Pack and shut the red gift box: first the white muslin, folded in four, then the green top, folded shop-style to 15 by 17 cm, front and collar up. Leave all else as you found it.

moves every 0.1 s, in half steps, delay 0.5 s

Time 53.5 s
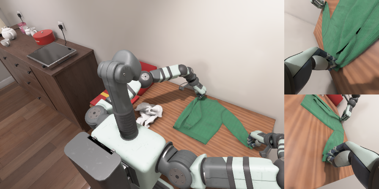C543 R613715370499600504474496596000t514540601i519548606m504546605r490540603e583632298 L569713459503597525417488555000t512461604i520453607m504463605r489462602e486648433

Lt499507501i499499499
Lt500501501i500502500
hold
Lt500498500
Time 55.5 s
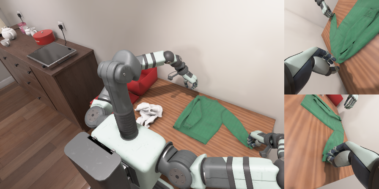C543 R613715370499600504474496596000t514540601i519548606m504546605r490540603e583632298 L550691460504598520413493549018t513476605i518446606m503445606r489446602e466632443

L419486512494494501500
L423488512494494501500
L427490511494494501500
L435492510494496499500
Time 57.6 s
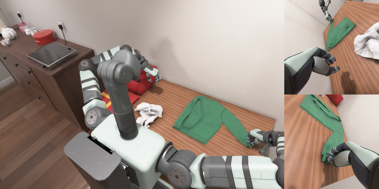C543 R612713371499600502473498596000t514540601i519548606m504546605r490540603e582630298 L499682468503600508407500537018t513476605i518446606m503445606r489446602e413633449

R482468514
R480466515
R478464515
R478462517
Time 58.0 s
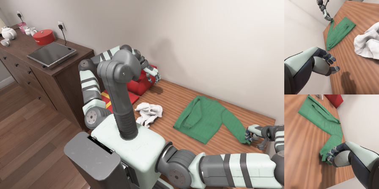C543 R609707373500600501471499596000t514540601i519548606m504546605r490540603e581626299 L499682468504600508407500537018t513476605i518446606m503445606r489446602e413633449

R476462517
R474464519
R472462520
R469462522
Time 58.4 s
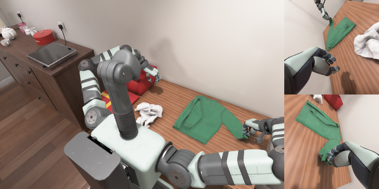C543 R606700377500600500469500595000t514540601i519548606m504546605r490540603e579622300 L499682468504600508407500537018t513476605i518446606m503445606r489446602e413633449

R469464522
R469464524
R467464524e491488511
R465466525e491488511
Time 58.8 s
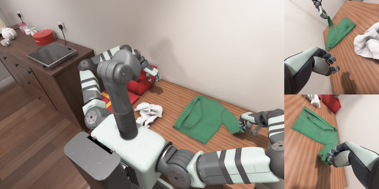C543 R601692381500600500470500595000t514540601i519548606m504546605r490540603e576618301 L499682468504600508407500537018t513476605i518446606m503445606r489446602e413633449

R463468525e492486515
R461468527e492484517
R461468529500498500500e490484519
R460468531e489484522
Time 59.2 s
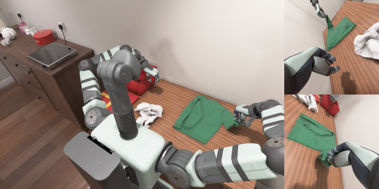C543 R594684386500600500469500595000t514540601i519548606m504546605r490540603e573614302 L499682468504600508407500537018t513476605i518446606m503445606r489446602e413633449

R458470532e489484524
R456472532e489484524
R456474532e489486526
R456480532500498500500e491488527
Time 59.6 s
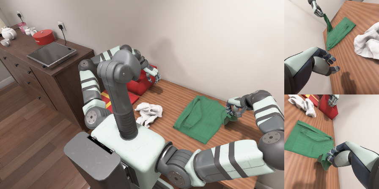C543 R586677392500600500469500595000t514540601i519548606m504546605r490540603e571610304 L499682468504600508407500537018t513476605i518446606m503445606r489446602e413633449

R458486532
R458494532
R458500532502498500500
R460508531
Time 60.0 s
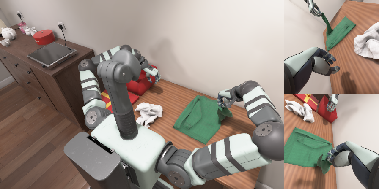C543 R577671399500600499469501595000t514540601i519548606m504546605r490540603e568607309 L499682468504600508407500537018t513476605i518446606m503445606r489446602e413633449

R460514533500498500500
R462520533500498500500
R462522533
R464522531502498500500
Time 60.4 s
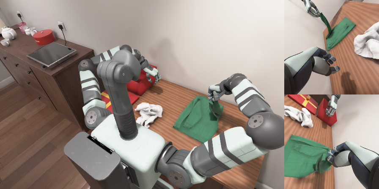C543 R568668407500600499468501595000t514540601i519548606m504546605r490540603e566604315 L499682468504600508407500537018t513476605i518446606m503445606r489446602e413633449

R465522529
R467524528500498500500
R469524528500498500500
R471524526
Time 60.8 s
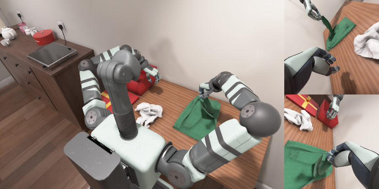C543 R559671415500600499466501594000t514540601i519548606m504546605r490540603e565603323 L499682468504600508407500537018t513476605i518446606m503445606r489446602e413633449

R473524522502498500500
R476524521
R478524521500498500500
R478524519
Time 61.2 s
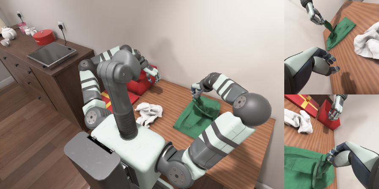C543 R551676422500600500465501594000t514540601i519548606m504546605r490540603e563603332 L499682468504600508407500537018t513476605i518446606m503445606r489446602e413633449

R480526519
R482526516500498500500
R482524516
R484522514
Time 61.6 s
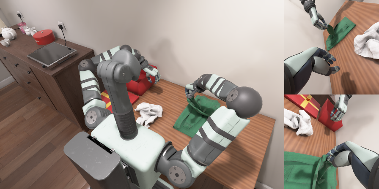C543 R545682427500600500464500593000t514540601i519548606m504546605r490540603e562604340 L499682468504600508407500537018t513476605i518446606m503445606r489446602e413633449

R485522512
R487520512502498500500
R489520511
R489520509
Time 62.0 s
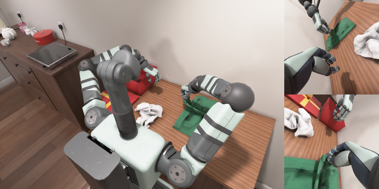C543 R540688432500600499462501593000t514540601i519548606m504546605r490540603e561606347 L499682468504600508407500537018t513476605i518446606m503445606r489446602e413633449

R491518507
hold
hold
R500498498
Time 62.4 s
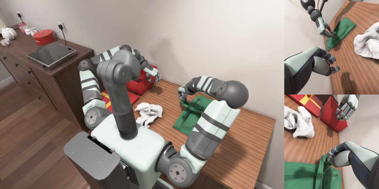C543 R537693436500600500462500592000t514540601i519548606m504546605r490540603e560609352 L499682468504600508407500537018t513476605i518446606m503445606r489446602e413633449

hold
R500500498
R501502504500498498500
R500502512
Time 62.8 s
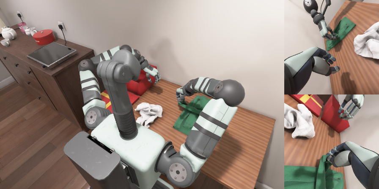C543 R535697438500600500461500592000t514540601i519548606m504546605r490540603e559611356 L499682468504600508407500537018t513476605i518446606m503445606r489446602e413633449

R498504516502498498500
R497504521501498496500
R497504525501498496500
R497506527503498496500
R498506529503498496500
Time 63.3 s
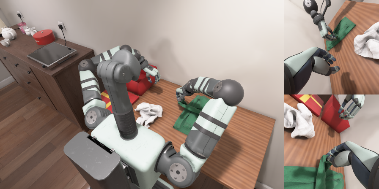C543 R535697439501600500460501592000t514540601i519548606m504546605r490540603e559611356 L499682468504600508407500537018t513476605i518446606m503445606r489446602e413633449

R500506528503498496500
R499506524
R497504523501498496500
R498504518
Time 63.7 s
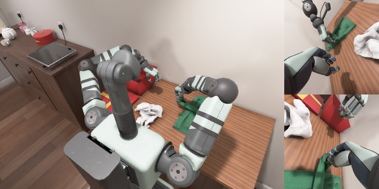C543 R535698444504600501459501591000t514540601i519548606m504546605r490540603e557612361 L499682468504600508407500537018t513476605i518446606m503445606r489446602e413633449

R498502514502500498500
R501500506
hold
hold
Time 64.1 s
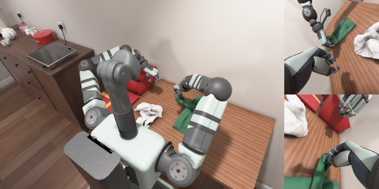C543 R534700451506600503458500591000t514540601i519548606m504546605r490540603e554615366 L499682468504600508407500537018t513476605i518446606m503445606r489446602e413633449

hold
hold
hold
hold
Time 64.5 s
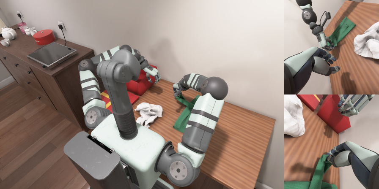C543 R534701454508600503458501591000t514540601i519548606m504546605r490540603e552617369 L499682468504600508407500537018t513476605i518446606m503445606r489446602e413633449

R501498496
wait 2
R502500498
hold
R500500498
R496498502
R493498507
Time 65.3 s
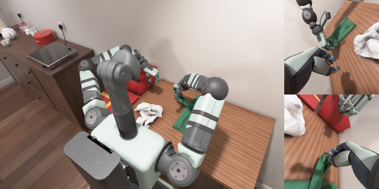C543 R534701453508600503458500591000t514540601i519548606m504546605r490540603e553617368 L499682468504600508407500537018t513476605i518446606m503445606r489446602e413633449

R491500511
R493500511502498500500
R495500509
R497498504
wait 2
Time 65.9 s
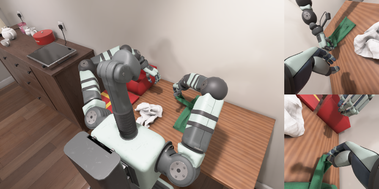C543 R534701454508600503458500591000t514540601i519548606m504546605r490540603e552617369 L499682468504600508407500537018t513476605i518446606m503445606r489446602e413633449

hold
hold
R503494492500502500500
R504488483500504502500
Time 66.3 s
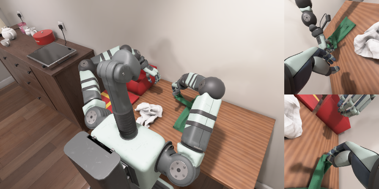C543 R532701457508600504457500590000t514540601i519548606m504546605r490540603e551618371 L499682468504600508407500537018t513476605i518446606m503445606r489446602e413633449

R505484477500506502500e514492484
R507482475498508502500
R509480475498508502500
R509480473498508502500
R510482466498508502500
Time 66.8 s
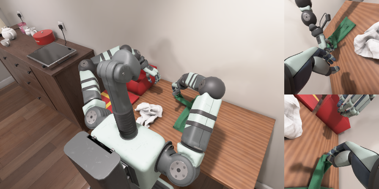C543 R532700456508600504458500591000t514540601i519548606m504546605r490540603e551618371 L499682468504600508407500537018t513476605i518446606m503445606r489446602e413633449

R512482464500510502500
R513484462500512502500
R513486460499512504500
R515488458499512504500
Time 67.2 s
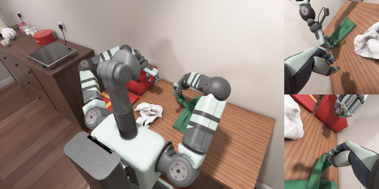C543 R534697451507600503463500593000t514540601i519548606m504546605r490540603e553615366 L499682468504600508407500537018t513476605i518446606m503445606r489446602e413633449

R518488455498514502500
R520486453500516502500
R522488451501516504500
R522490451499516504500
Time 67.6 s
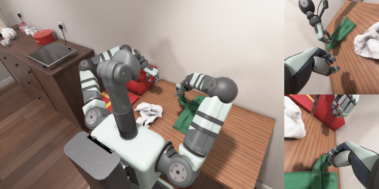C543 R536693444505600502470500596000t514540601i519548606m504546605r490540603e555610359 L499682468504600508407500537018t513476605i518446606m503445606r489446602e413633449

R520492451499516504500
R516494452498516502500
R514498454500516502500
R512506454500516502500
